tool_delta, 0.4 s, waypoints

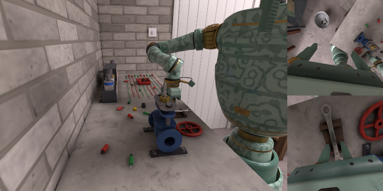R 123 309 625, 0 100 0, 15 0 -99, 34. L 198 -22 174, 0 100 0, -48 0 87, 110. Base. Camera 334, 0 35 94, 100 0 0

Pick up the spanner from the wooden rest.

R500500500500500500466 L500500500 B500500500
